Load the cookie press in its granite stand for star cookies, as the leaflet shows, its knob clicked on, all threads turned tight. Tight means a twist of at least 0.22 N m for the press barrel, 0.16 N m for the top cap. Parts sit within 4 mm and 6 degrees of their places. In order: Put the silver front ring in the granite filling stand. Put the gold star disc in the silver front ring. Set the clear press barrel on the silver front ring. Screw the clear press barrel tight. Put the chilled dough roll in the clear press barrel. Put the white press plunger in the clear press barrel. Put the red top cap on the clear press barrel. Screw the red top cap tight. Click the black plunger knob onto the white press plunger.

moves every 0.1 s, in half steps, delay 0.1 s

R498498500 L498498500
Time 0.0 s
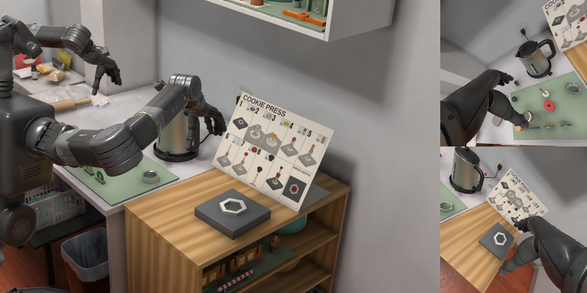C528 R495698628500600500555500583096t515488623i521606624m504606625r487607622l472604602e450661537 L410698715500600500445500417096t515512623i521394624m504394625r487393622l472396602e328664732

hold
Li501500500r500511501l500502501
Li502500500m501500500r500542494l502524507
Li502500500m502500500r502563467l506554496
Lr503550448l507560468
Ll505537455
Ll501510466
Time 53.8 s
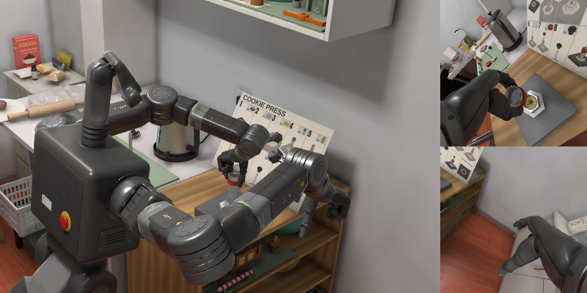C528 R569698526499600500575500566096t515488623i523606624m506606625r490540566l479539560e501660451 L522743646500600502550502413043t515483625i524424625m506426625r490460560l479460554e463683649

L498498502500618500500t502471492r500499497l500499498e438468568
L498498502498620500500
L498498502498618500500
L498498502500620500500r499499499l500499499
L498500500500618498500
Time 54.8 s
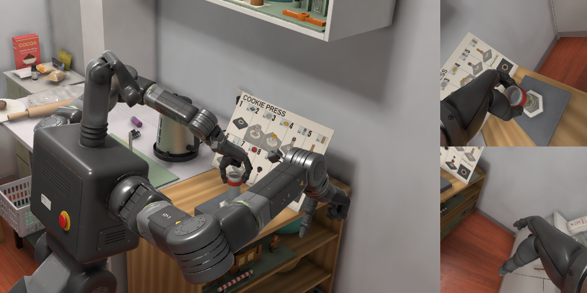C528 R568698526499600500575500566096t515488623i523606624m506606625r490540566l479539560e501660451 L522743646501600500401501484043t515483624i524424625m505426625r490457556l478458551e430678677

L500500502498576500500
L500500502498578500500
L498500502498578500500
L498500500498580500500t501471493m501514496
L498500500500588500500
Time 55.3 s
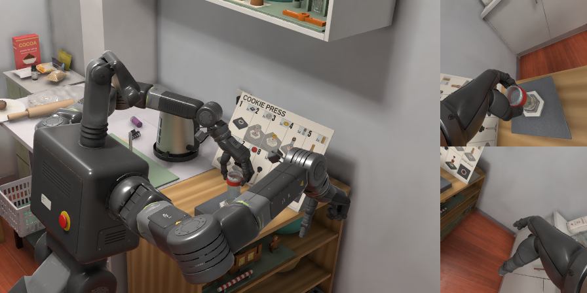C528 R569698526499600500575500566096t515488623i523606624m506606625r490540566l479539560e501660451 L522743646500600499412501547043t515483624i524424625m505426625r490457556l478458551e427686680

L498500498500600500500
L498500498500610500500
L498500498500616498500
L498500498498604498500e597500427
L498500498500582500500
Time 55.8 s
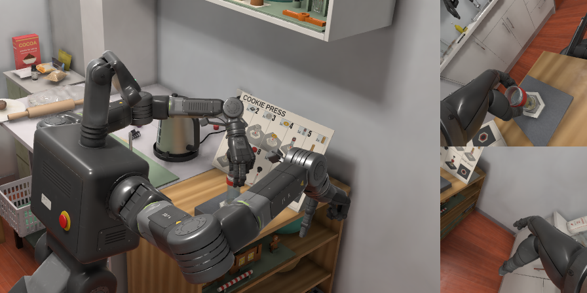C528 R569698526500600500575500566096t515488623i523606624m506606625r490540566l479539560e501660451 L523743646500600499479501598043t514483624i524425625m507426625r490457556l478458551e443696671

L496498499500550500500
hold
L496498499502506500500
hold
hold
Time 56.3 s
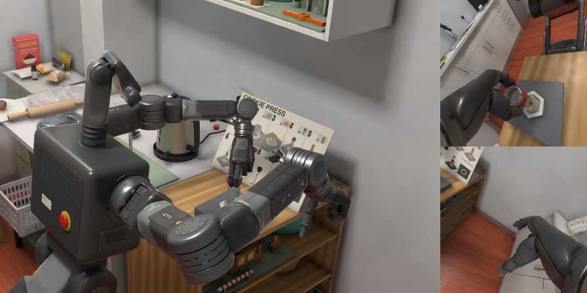C528 R568698526500600500575500566096t515488623i523606624m506606625r490540566l479539560e501660451 L523743646500600499509502600043t514483624i524425625m507426625r490457556l478458551e453695662

Lt502479496i499511498m499510497
Lt501494499i500503499m500503499
Lt500501500i500499500m500499500
Lt500501500i500498500m500498500
Lt500501500i500498500m500498500
L498500502498496500500t500501500i500498500m500498500
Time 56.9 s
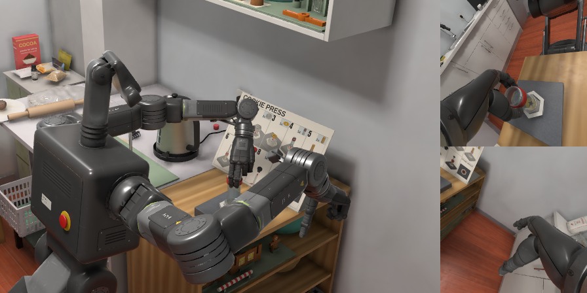C528 R569698526499600500575500566096t515488623i523606624m506606625r490540566l479539560e501660451 L523743646499600499509501600047t514486624i524423625m507424625r490457556l478458551e454695661

L498500502500480500500t500505500i500494500m500494500r500501502l500501501
L496498501500456500500t501506500i500494500m500493500r500502504l501502503
L495498503500424500500m500494500r500503505l501503504e426502565
L495498503500398500500t501501500r500501506l501501505
L497496504500386500500t501499500r500500504
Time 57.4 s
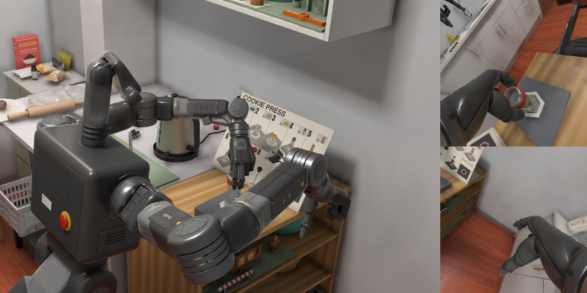C528 R569698526499600500575501566096t515488623i523606624m506606625r490540566l479539560e501660451 L523743646499600499473501596060t514492624i524417625m507417626r490460560l479461555e446696668

L498494500500386498500i499500500r500499503l500500503e410460552
L498496500500398498500r500500502
L496496499498408498500t500499500r500500502l500500502e455432520
L498498500498416498500
L498496500500422498500r500501501
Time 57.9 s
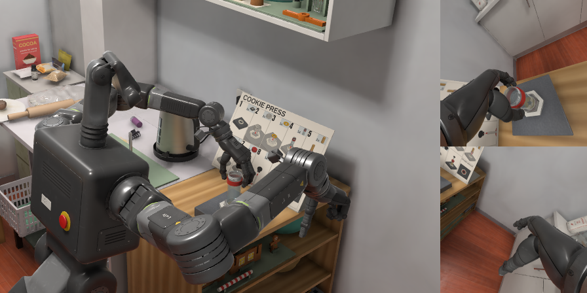C528 R569698526499600500575500566096t515488623i523606624m506606625r490540566l479539560e501661451 L522743646500600499409500542059t515491624i523417625m507416626r490459565l478461559e428687679

L496496499500424498500e499466496
L496496499500426500500
L498498500500418500500
L500498500500408500500
L498498500500398498500
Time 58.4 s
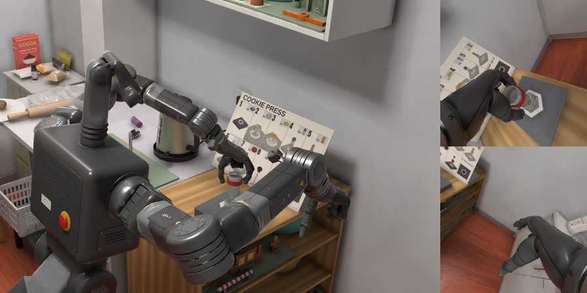C528 R568698526500600500575500566096t515488623i523606624m506606625r490540566l479539560e501661451 L522743646501600499402500478059t515490624i523417625m507416626r490460566l479461560e428678678

L498496500502388498500
L498496500502382500500e587496443
L498498500502380500500
L498498500500380500500e589506427
L496500497500380502500
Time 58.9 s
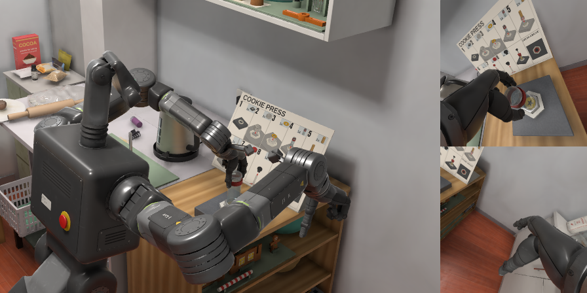C528 R569698526500600500575500566096t515488623i523606624m506606625r490540566l479539560e501660451 L522743646502600501461502408059t515490624i523417625m507416626r490460566l479461560e445677668

L496498497500380502500e575522424
L496498497500380502500
L496496497500390502500
L494498497500412502500
L496500499500442502500e526506459
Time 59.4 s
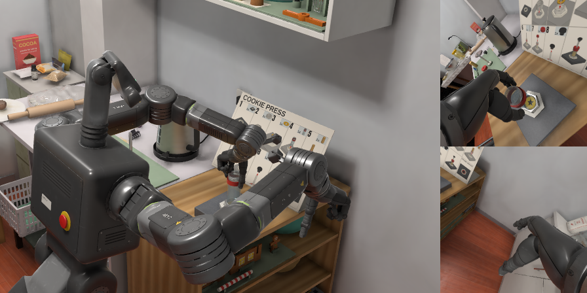C528 R569698526499600500575500566096t515488623i523606624m506606625r490540566l479539560e501660451 L522743646500600502559501419059t515490624i523417625m507416626r490460566l479461560e464685649

L496498499500470500500
L498496500
hold
hold
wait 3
L496500499
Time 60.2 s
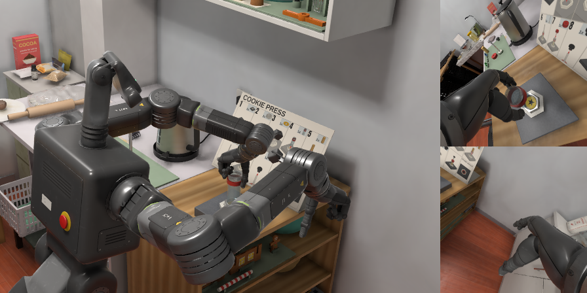C528 R569698526499600500575500566096t515488623i523606624m506606625r490540566l479539560e501660451 L522743646500600502569501428059t515490624i523417625m507416626r490460566l479461560e465684646

hold
L498500502
hold
hold
Lt500498500i500502500m500502500
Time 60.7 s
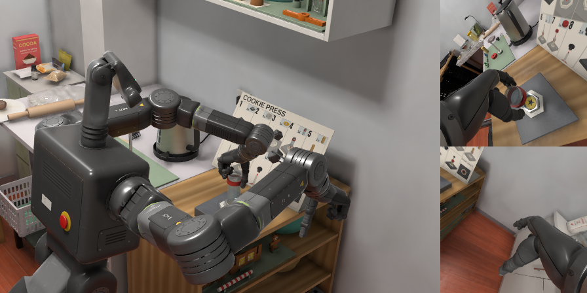C528 R569698526499600500575500566096t515488623i523606624m506606625r490540566l479539560e501660451 L522743646500600502569501428059t515490624i523417625m507416626r490460566l479461560e465684646

Lt500495500i500505500m500505500
Lt500495500m500505500
Lt500495500i500505500m500505500
Lt500496500i500505500m500505500
Lt500496500i500505500m500506500
Lt500501500i500499500m500506500
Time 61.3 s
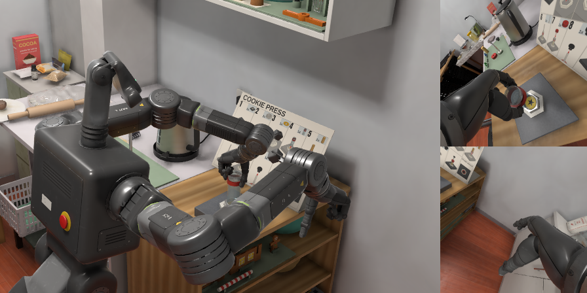C528 R569698526499600500575500566096t515488623i523606624m506606625r490540566l479539560e501660451 L522743646500600502569501427047t515485624i523423626m507423626r490460566l479461560e465684646

Lt500492499i500503500m500503499
Lt501480496i499509498m499507497r500500497l500500497
Lt502470493i499514498m499512496l501500497
L496498499500502500500i499514497m499513496r500500497
L496498499500516500500t503471493i499516497m500515496r500500497l501499498
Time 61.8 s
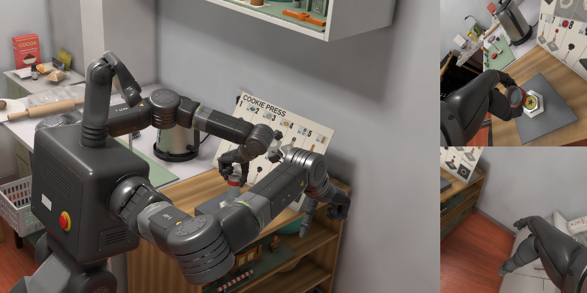C528 R569698526499600500575500566096t515488623i523606624m506606625r490540566l479539560e501660451 L522743646500600502569501427043t515483624i523424625m506425625r490460564l479461557e465684646

L496498499500538500500l501500498e487502522
L498498502500570500500r500500497l500500498
L498498502500596500500r500500497l500500498e456470555
L498498502500612500500
L496500501500620500500r500499498l500499498
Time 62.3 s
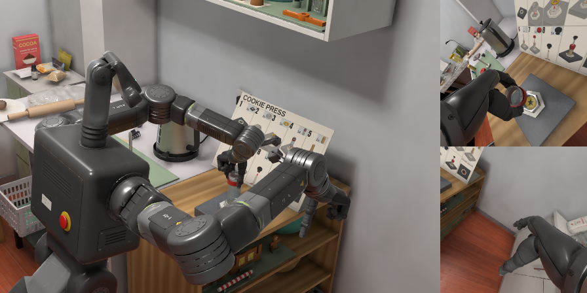C528 R569698526499600500575500566096t515488623i523606624m506606625r490540566l479539560e501660451 L522743646500600502534502406043t516483624i524424625m506426625r490460560l479460554e460682653

L498500502498620500500
L498500502498618500500
L498500500498620500500t501470492r500499499l500499499
L498500500500620500500e413502561
L498500500498616500500
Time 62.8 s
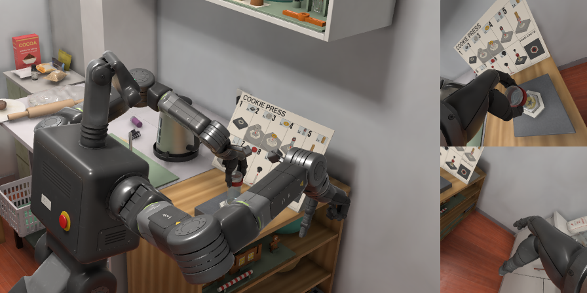C528 R568698526499600500575500566096t515488623i523606624m506606625r490540566l479539560e501660451 L522743646501600501439501421043t516483624i524424625m506426625r490459557l478459552e442678670

L498500500498610500500r499499499e434508537
L498502500498598500500
L498502500498586500500
L498500502498578500500
L500500502498576500500
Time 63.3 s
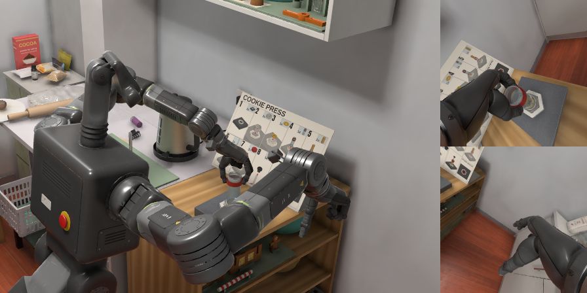C528 R569698526499600500575500566096t515488623i523606624m506606625r490540566l479539560e501661451 L522743646501600500400501497043t515483624i524424625m506426625r490458556l478458551e427680679

L500500502498574500500
L498500500498576500500
L498500500498582500500
L498502500500590500500
L498502498500600500500
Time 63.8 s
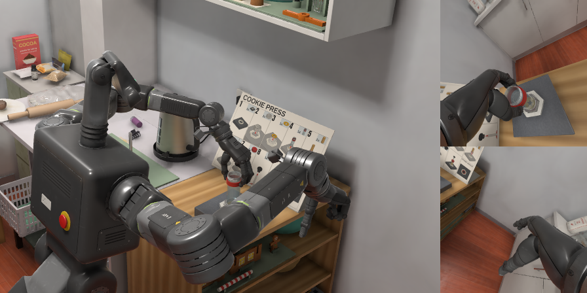C528 R569698526500600500575500566096t515488623i523606624m506606625r490540566l479539560e501660451 L522743646501600499418501557043t515483624i524425625m506426625r490458556l478458551e428690679

L498500498500610500500
L498500498500614500500e603510429
L498500498500598500500
L496500497500572500500
L496500497500542502500
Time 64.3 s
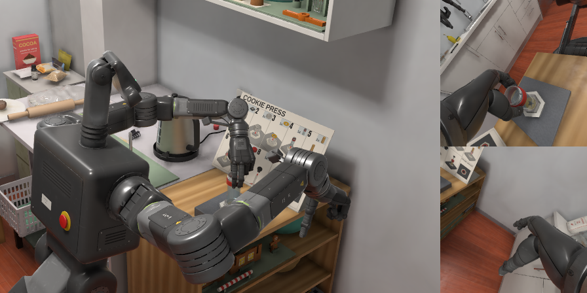C528 R569698526499600500575501566096t515488623i523606624m506606625r490540566l479539560e501660451 L523744646500600498490502599043t515483624i524425625m506426625r490458556l478458551e448696667

hold
L496500499
L496500499502502500500
hold
hold
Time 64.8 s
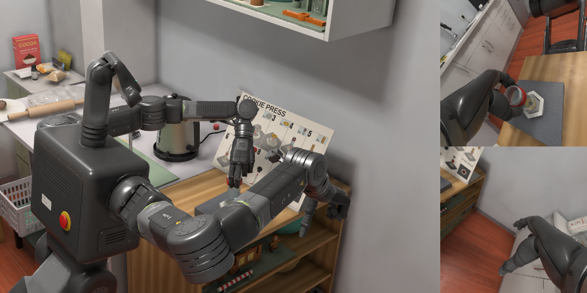C528 R568698526500600500575500566096t515488623i523606624m506606625r490540566l479539560e501660451 L523744646499600498509502600043t515483624i524425625m506426625r490458556l478458551e454696662

Lt502483497i499508499m500508498
Lt500498500i500501500m500501500
Lt500501500i500499500m500499500
L496500501t500501500i500498500m500498500
Lt500501500i500498500m500498500
L496498501500496500500t500501500i500497500m500497500
L498498502500480500500t500506500i500493500m500492500r500501502l500501502
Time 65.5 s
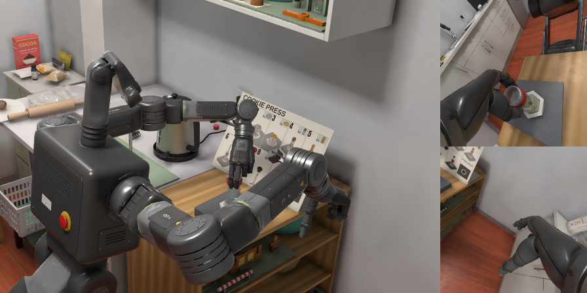C528 R569698526499600500575500566096t515488623i523606624m506606625r490540566l479539560e501660451 L523744646499600499509501600049t514487624i524422626m506423626r490458556l478458551e454696661

L498498502500458500500t501506500i500494500r500502506l500502504e461500537
L498498502500426500500t501503500l500501503
L496496501500402500500l501502503
L496496501500390498500t500499500r500500502l501502503e402486567
L498496502500390498500t500499500r500500502l501501503
